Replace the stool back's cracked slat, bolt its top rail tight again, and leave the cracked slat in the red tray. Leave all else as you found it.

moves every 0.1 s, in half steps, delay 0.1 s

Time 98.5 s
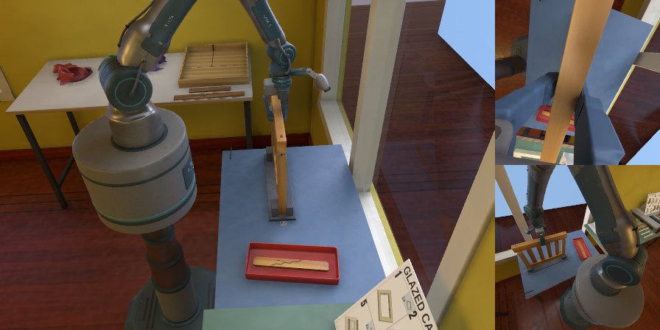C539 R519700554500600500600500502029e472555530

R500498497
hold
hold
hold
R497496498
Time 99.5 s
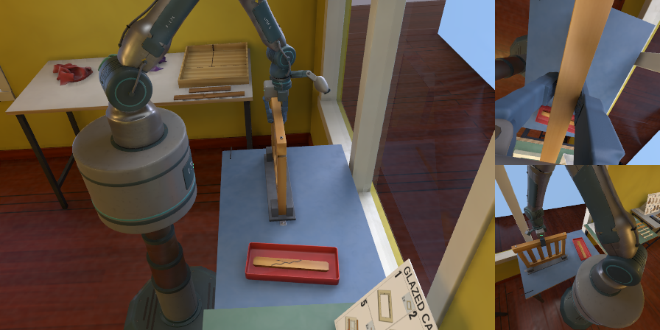C539 R519702554500600500600500502029e474556531

R497506498
R497506498
R497504498
R498504499
R498502499502500501500
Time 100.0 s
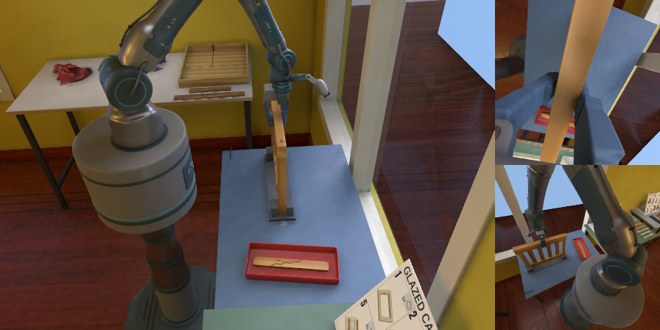C539 R519705554500600500600500502030e475558532

R497500498
hold
hold
R498500499500500500515
hold
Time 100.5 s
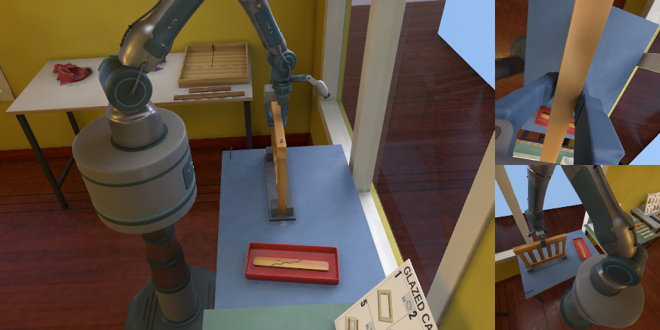C539 R519706554499600500600501502029e476559532

hold
R497498498
R500478497
R505442496
R509410505502500497500
